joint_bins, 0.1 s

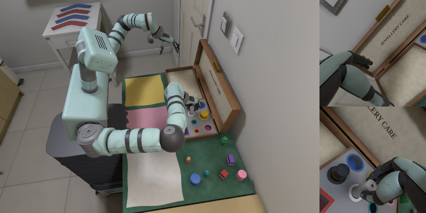R joints 113 43 -90 106 -148 89 -111, 572 -17 75, 3 -1 -100, 100 0 3, 17, tips 13 23 104, 18 53 105, 4 52 105. L joints 93 88 -38 123 122 -113 96, 494 249 262, 0 0 -100, -100 0 0, 81, tips 13 10 103, 18 -89 104, 3 -90 105. Torso joints 127. Base. Camera 374 -582 883, 3 60 -80, 99 -13 -7

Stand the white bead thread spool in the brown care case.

128 128 128 128 128 128 128 7 128 128 128 128 128 128 128 128 128 128 128 128 128 128 128 128 255 128 128 128 128 128 128 128 128 128 128 128 128 128
